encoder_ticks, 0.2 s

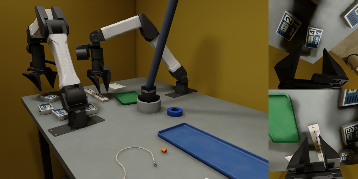R joints 60 37 71 73 91 69, 233 73 51, 0 -3 -100, 16 99 -3, 36. L joints 3 28 82 68 92 21, 422 271 65, 4 3 -100, -32 95 1, 69. Camera -649 635 346, 73 -63 -27, -65 -76 -1
2726,2471,2858,2879,3079,2833,36,2080,2365,2982,2820,3092,2291,69

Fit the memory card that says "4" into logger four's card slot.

2726,2471,2877,2856,3069,2820,36,2080,2365,2982,2820,3092,2291,69
